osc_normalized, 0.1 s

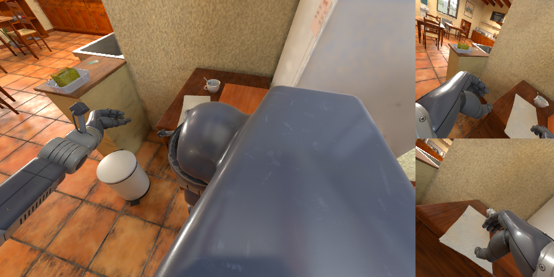R 270 -566 65, 13 -49 -86, 22 -83 51, 50, tips 15 14 124, 21 79 125, 4 79 125, -13 80 122, -27 82 109. L 456 -397 203, -29 -81 -50, -92 38 -7, 22, tips 15 -28 125, 21 -66 125, 4 -65 125, -12 -66 122, -27 -68 109. Camera 54 -76 579, 17 -62 -76, -96 -27 0

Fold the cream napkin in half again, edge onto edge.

[-0.003, 0.038, -0.075, -0.029, -0.010, -0.022, -0.04, 0.000, 0.000, 0.000, 0.000, 0.000, 0.000, 0.000, 0.000, 0.000, 0.000, 0.000, 0.000, 0.000, 0.000, 0.000, 0.000, 0.002, 0.000, 0.000, 0.000, 0.000, 0.54, 0.000, 0.000, 0.000, 0.000, 0.000, 0.000, 0.000, 0.000, 0.000, 0.000, 0.000, 0.000, 0.000, 0.000, 0.000]
